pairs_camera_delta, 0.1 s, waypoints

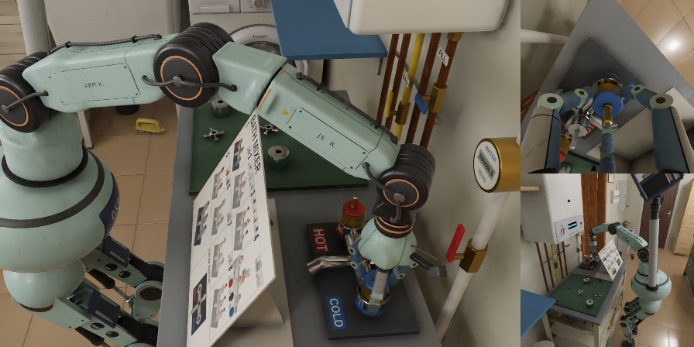R 207 192 869, -1 75 67, -97 15 -18, 45, tips 0 -30 146, 26 15 146, -28 16 147. Base. Camera 827, 0 -75 -66

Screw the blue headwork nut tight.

position x=+0 y=+0 z=+2 rotation rx=+0.6 ry=-41.6 rz=-36.7 grip=+5 thumb thumb_x=+0 thumb_y=-3 thumb_z=+0 index index_x=+2 index_y=+1 index_z=+0 middle middle_x=-1 middle_y=+1 middle_z=+0 | base forward=-1 left=+0 turn_left=+0.0
